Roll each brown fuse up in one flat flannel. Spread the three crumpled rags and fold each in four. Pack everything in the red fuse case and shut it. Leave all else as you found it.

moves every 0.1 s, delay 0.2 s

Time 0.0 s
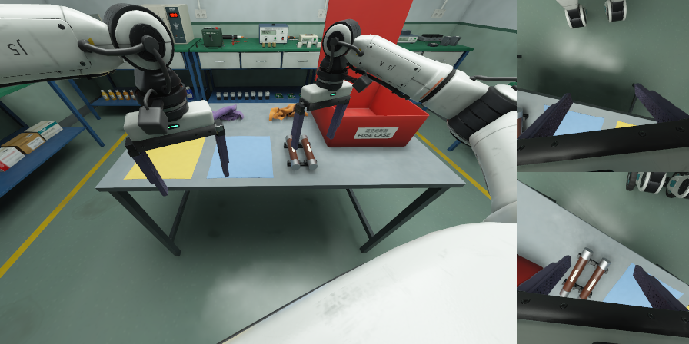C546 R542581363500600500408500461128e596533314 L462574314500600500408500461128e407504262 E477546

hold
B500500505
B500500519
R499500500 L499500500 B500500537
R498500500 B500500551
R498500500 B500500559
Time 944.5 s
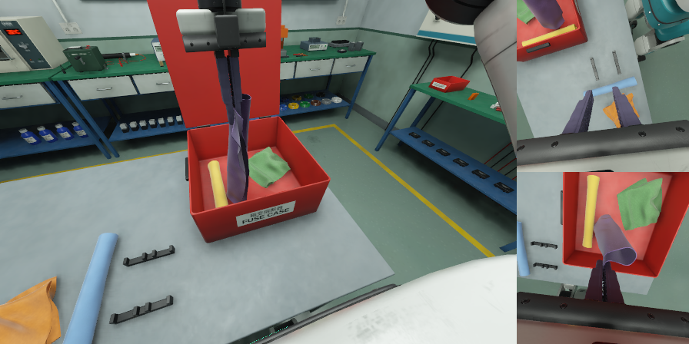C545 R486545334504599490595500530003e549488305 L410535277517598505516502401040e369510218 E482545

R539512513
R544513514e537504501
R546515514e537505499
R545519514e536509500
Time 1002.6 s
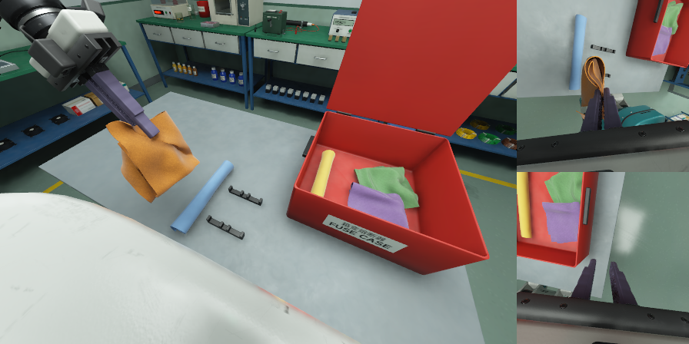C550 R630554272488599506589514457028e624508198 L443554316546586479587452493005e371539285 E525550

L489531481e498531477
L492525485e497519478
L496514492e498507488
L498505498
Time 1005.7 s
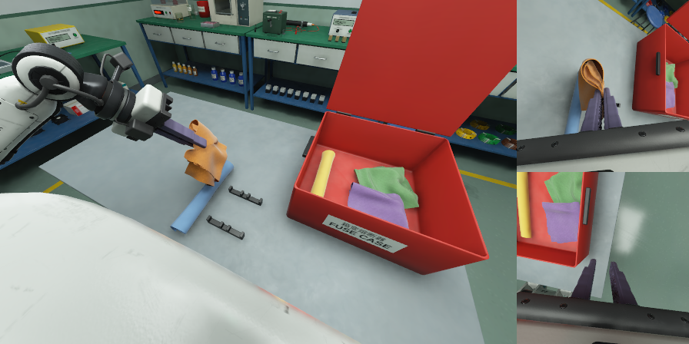C550 R630554272488599505589513457028e624508198 L464573340553578533584448489005e370548279 E525550

L538499521501500502500
L538500519
L536500517501499501500
L531499515
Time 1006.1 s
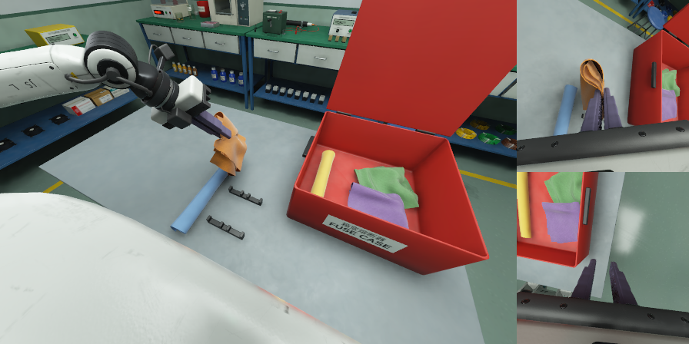C550 R630554272488599505589513457028e624508198 L481573349550580534586451488005e378517295 E525550

L524499512501500501500
L513500507
L504500502
hold
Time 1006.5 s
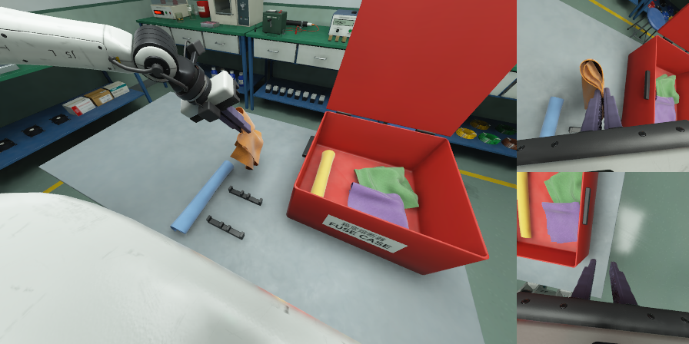C550 R630554272488599505589513457028e624508198 L491573354549580535587453488005e390504303 E525550

L500499500
Le499504501
hold
hold
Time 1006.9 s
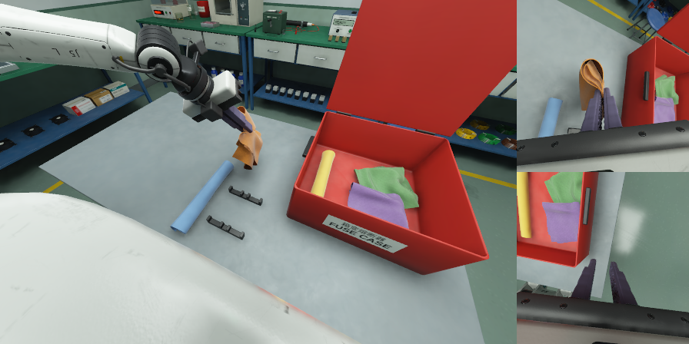C550 R630554272488599505589513457028e624508198 L491573354549580535587452488005e390504303 E525550

L500500500
hold
hold
hold
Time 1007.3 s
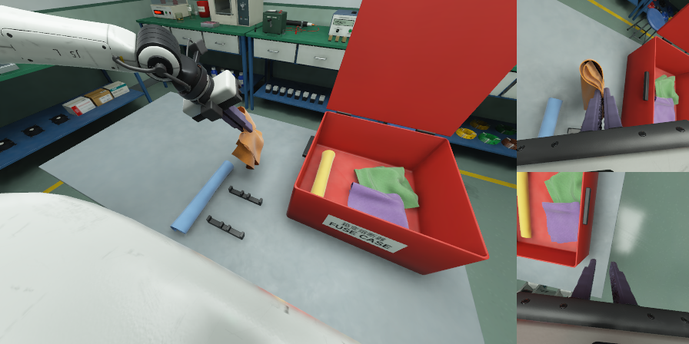C550 R630554272488599505589513457028e624508198 L491573354549580535587452488005e390505303 E525550

hold
hold
hold
hold
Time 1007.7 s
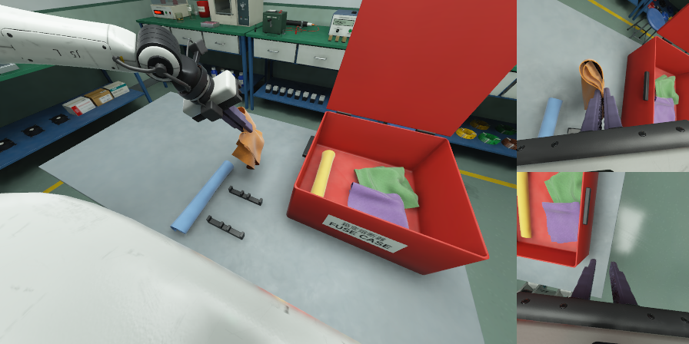C550 R630554272488599505589513457028e624508198 L491573354549580535587452488005e390505303 E525550

hold
hold
hold
hold
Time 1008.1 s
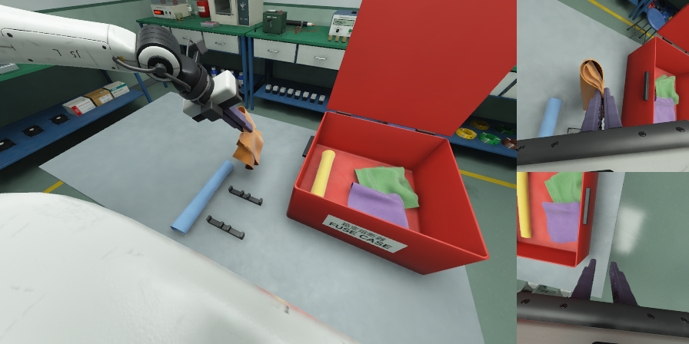C550 R630554272488599505589513457028e624508198 L491573354549580535587452488005e390505303 E525550

hold
hold
hold
hold
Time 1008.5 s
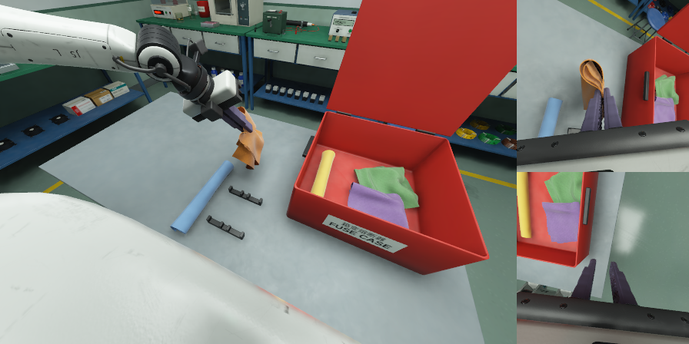C550 R630554272488599505589513457028e624508198 L491573354549580535587452488005e390505303 E525550

hold
hold
hold
hold
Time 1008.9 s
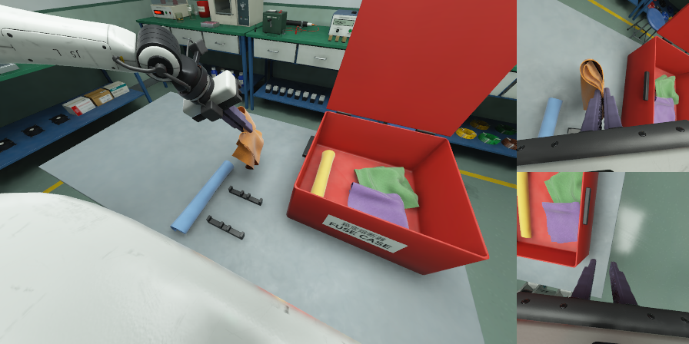C550 R630554272488599505589513457028e624508198 L491573354549580535587452488005e390505303 E525550

L486500494500500499500
L472499487
L465499482499500498500
L463499481
L467500483499501499500
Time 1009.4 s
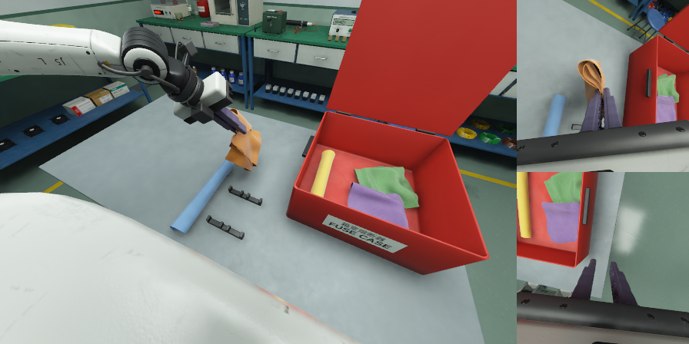C550 R630554272488599506589514457028e624508198 L483572350550579535586451488005e378516295 E525550

L473501486
L484501492499500500500
hold
hold
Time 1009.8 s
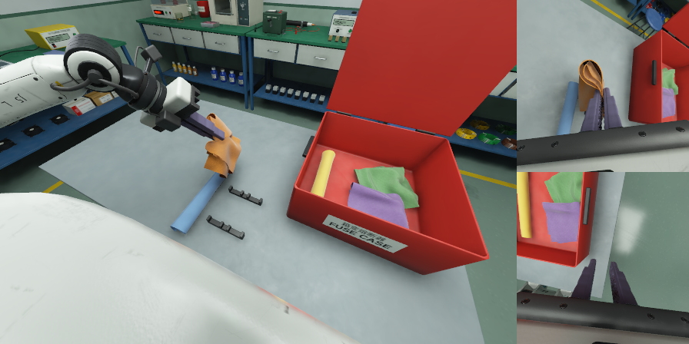C550 R630554272488599506589514457028e624508198 L470572344552578534585449488005e371540285 E525550

hold
hold
hold
hold
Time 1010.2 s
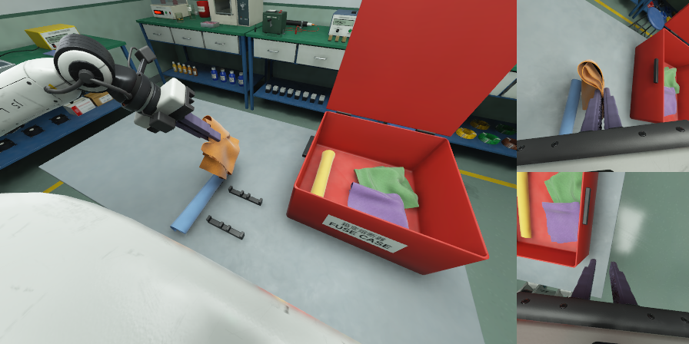C550 R630554272488599505589513457028e624508198 L469572344552579534585449488005e371539285 E525550

hold
hold
hold
hold
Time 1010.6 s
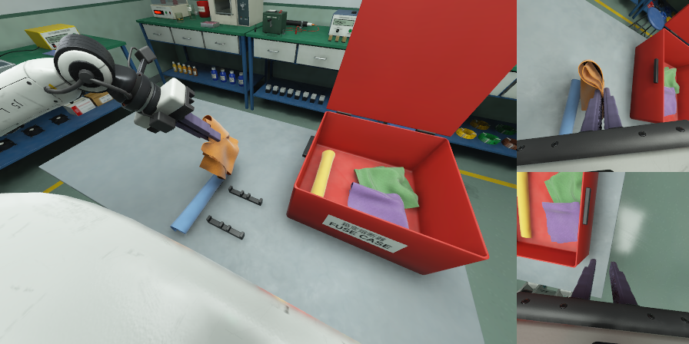C550 R630554272488599505589513457028e624508198 L469572344552579534585449488005e371539285 E525550

hold
L501500500
hold
L502500500
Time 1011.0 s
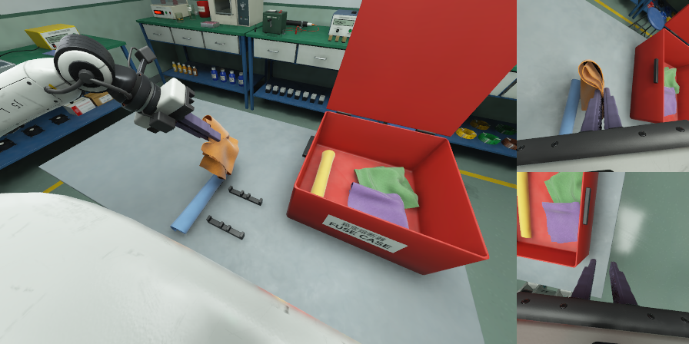C550 R630554272488599505589513457028e624508198 L470572344552579534585449488005e371539285 E525550

L503500501500500499500e500502501
L503499501e501504502
L504499501500500499500e502504503
L505499501e502502504
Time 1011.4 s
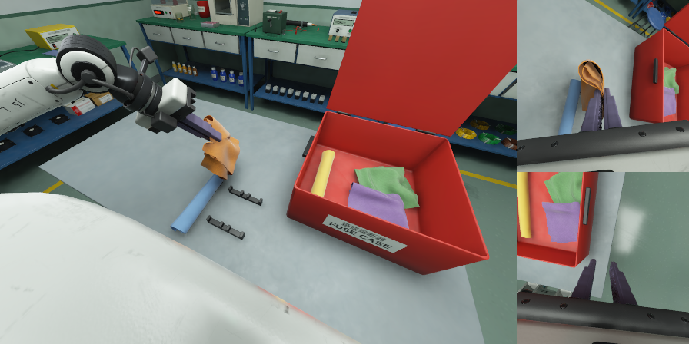C550 R630554272488599505589513457028e624508198 L471572344552578534585448488005e372539286 E525550

L505500502499500499500e503502505
L505500502499501499500e503502505
L506499502e504502506
L506499502e502502505
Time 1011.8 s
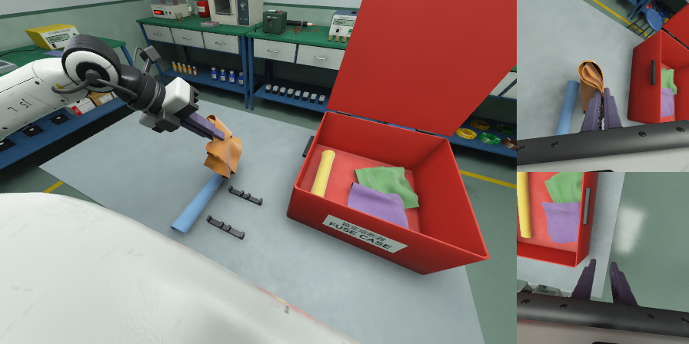C550 R630554272488599505589513457028e624508198 L472572344553578533584447489005e373540288 E525550

L506499502500500499500e503501505
L506499502e504500506
L506498503e503499506
L506498503e503498506
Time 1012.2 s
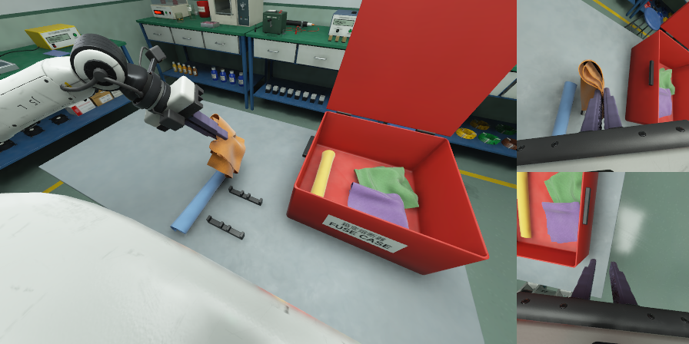C550 R630554272488599505589513457028e624508198 L475572345554578533584447489005e374540291 E525550

L505498503e504497506
L504499503501501500500e504496505
L504499503e504496505
L503499503501500501500e503495505
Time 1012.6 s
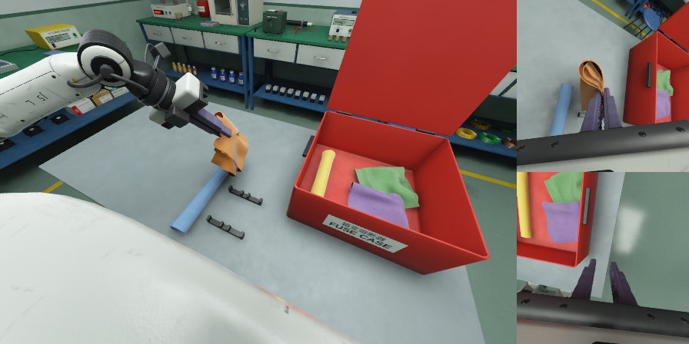C550 R630554272488599505589513457028e624508198 L477571347554578533584447489005e376539293 E525550

L502499502e504494505
L502498502e502495503
L502498502500500500500e502496503
L501499502501500501500e502497503
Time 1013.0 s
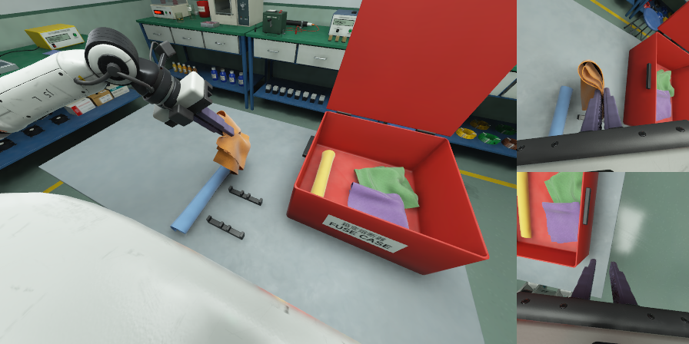C550 R630554272488599505589513457028e624508198 L479571348553578533585448488005e377537295 E525550

L500500502e500497501
L500500502e501498501
L500499501e501498501
Le501498502
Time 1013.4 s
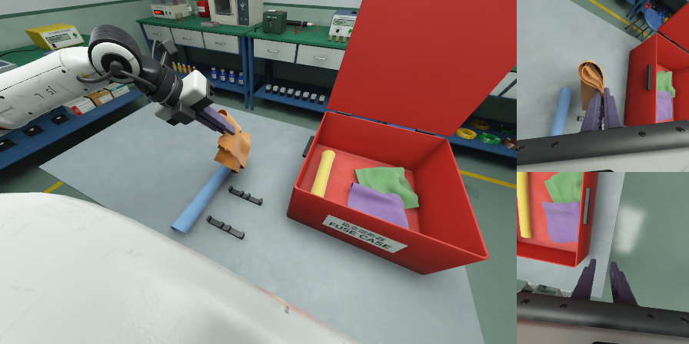C550 R630554272488599505589513457028e624508198 L479571349552578534585449488005e377536296 E525550

hold
hold
L500500501
hold
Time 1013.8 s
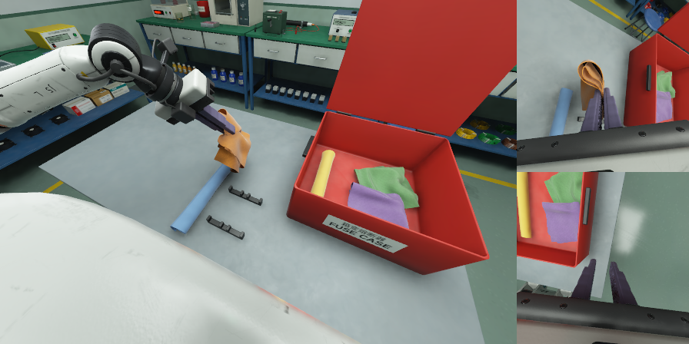C550 R630554272488599505589513457028e624508198 L479570349552578534585449488005e377536296 E525550

L500500500500500501500
hold
hold
hold
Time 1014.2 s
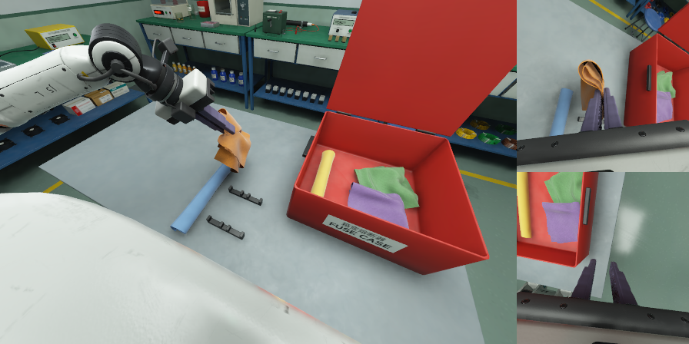C550 R630554272488599505589513457028e624508198 L479570349551579534585449488005e378536296 E525550

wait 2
L509490499498502501500
L518479499495503502500e526510530
L524473499494505504500e537508539
L526470499493506504500
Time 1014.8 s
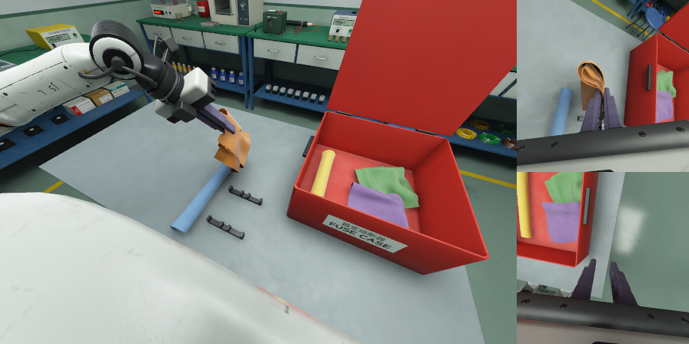C550 R630554272488599506589513457028e624508198 L482567349551580531586450487005e383539303 E525550

L528467498493506504500
L530466498493506504500
L531469496493506504500
L531473495493506503500
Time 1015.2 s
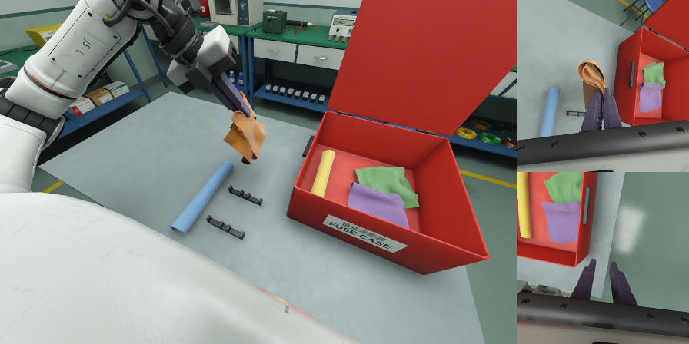C550 R630554272488599505589513457028e624508198 L493553348548586518587454485005e404537319 E525550

Re500500499 L532479492494506503500e540481515
L532485489495506502500e532477509
L533490486496505501500
L534494485497505501500
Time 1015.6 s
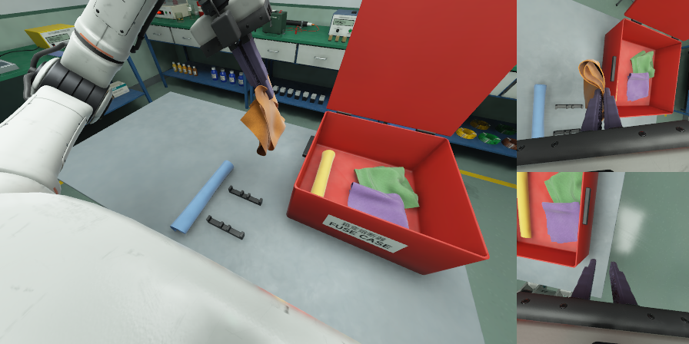C550 R630554272488599505589513457028e624508198 L507543345544590504588457482005e423528326 E525550

L538497482497505501500
L541498480497505501500
L544497479497505501500
L545498478498505500500
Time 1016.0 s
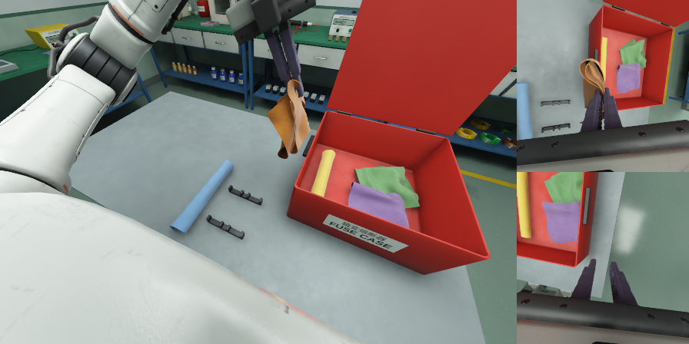C550 R630554272488599505589513457028e624508198 L523540337542591495588458477005e438523328 E525550

L546498477498504500500
L546498477498504500500
L545499478499504499500
L543499479499503499500
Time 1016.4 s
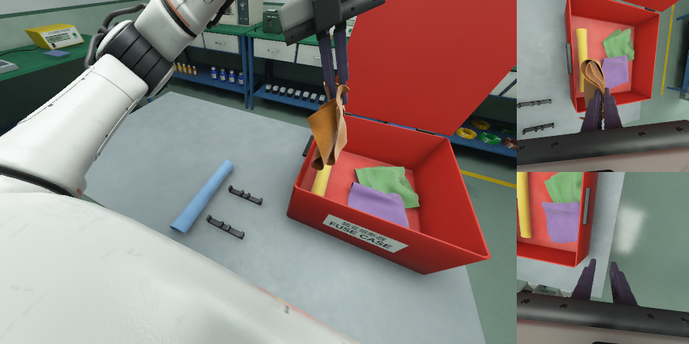C550 R630554272488599505589513457028e624508198 L543539327540591488587458473005e457519326 E525550

L539499481499502499500
L537500483500502499500
L534503484500501498500
L532508486500501498500
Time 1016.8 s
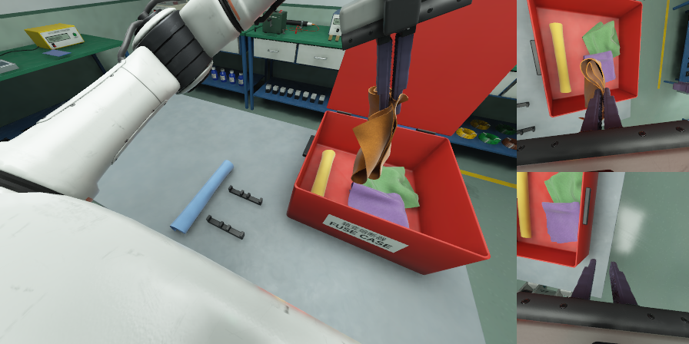C550 R630554272488599505589513457028e624508198 L561539318540591485585458470005e473516320 E525550

L531516487500501497500
L530522488499500497500
L528526489499500497500
L527528490
